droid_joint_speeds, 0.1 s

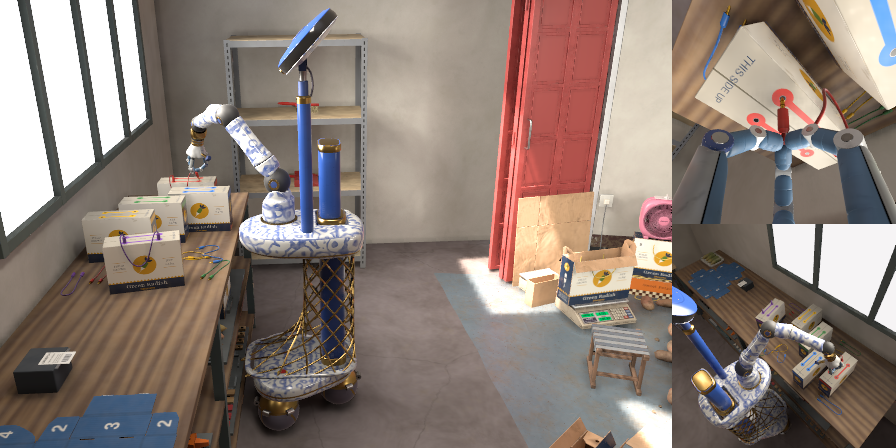R joints 14 33 -43 87 30 53 -80, 471 -390 232, 21 -19 -96, 95 29 15, 2, tips 0 -10 132, 10 4 133, -6 2 134. Torso joints 572. Base. Camera -38 2438 1039, -6 -93 -36, -100 6 -1

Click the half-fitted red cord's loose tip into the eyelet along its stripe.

[0.03, 0.03, 0.03, -0.01, 0.02, -0.03, -0.02, 1.00, 0.000, 0.000, 0.000, 0.000, 0.000, 0.000, 0.000, 0.000, 0.000, 0.000, 0.000, 0.000, 0.00]
